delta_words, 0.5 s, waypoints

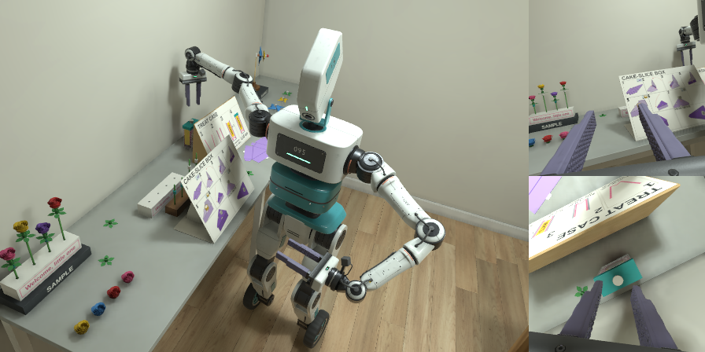R -283 914 1920, 0 100 1, -85 0 -52, 43. L 164 952 949, -83 -7 56, 56 0 83, 64. Base. Camera 1175, 6 57 82, 100 -10 0

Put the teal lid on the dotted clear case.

R right 2 up 16 near 2 tipaway 0 open 17 L right 0 B500500500
